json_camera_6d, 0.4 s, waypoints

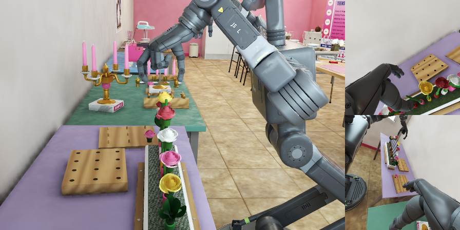R 144 -358 1547, -3 96 29, -53 23 -81, 96, tips 15 -12 123, 21 106 124, 4 106 125, -13 107 122, -28 104 102. L -25 -99 883, -5 92 38, 99 0 12, 75, tips 15 -2 125, 24 -92 125, 7 -91 126, -10 -41 66, -21 -39 59. Base. Camera 501, 3 -96 -29
{"right": {"position": [0.144, -0.358, 1.547], "rotation": [0.847, 0.178, -0.501, -0.531, 0.234, -0.814], "gripper": 0.096, "thumb": [0.015, -0.012, 0.123], "index": [0.021, 0.106, 0.124], "middle": [0.004, 0.106, 0.125], "ring": [-0.013, 0.107, 0.122], "little": [-0.028, 0.104, 0.102]}, "left": {"position": [-0.025, -0.099, 0.883], "rotation": [-0.107, -0.384, 0.917, 0.993, 0.001, 0.116], "gripper": 0.075, "thumb": [0.015, -0.002, 0.125], "index": [0.024, -0.092, 0.125], "middle": [0.007, -0.091, 0.126], "ring": [-0.010, -0.041, 0.066], "little": [-0.021, -0.039, 0.059]}, "base": [0.000, 0.000, 0.000]}

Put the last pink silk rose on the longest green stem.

{"right": {"position": [0.143, -0.358, 1.547], "rotation": [0.847, 0.178, -0.501, -0.531, 0.234, -0.814], "gripper": 0.096, "thumb": [0.015, -0.012, 0.123], "index": [0.021, 0.106, 0.124], "middle": [0.004, 0.106, 0.125], "ring": [-0.013, 0.107, 0.122], "little": [-0.028, 0.104, 0.102]}, "left": {"position": [-0.048, -0.095, 1.036], "rotation": [-0.497, -0.323, 0.806, 0.866, -0.117, 0.487], "gripper": 0.075, "thumb": [0.015, -0.002, 0.125], "index": [0.024, -0.091, 0.126], "middle": [0.006, -0.091, 0.126], "ring": [-0.010, -0.040, 0.066], "little": [-0.021, -0.039, 0.060]}, "base": [0.000, 0.000, 0.000]}
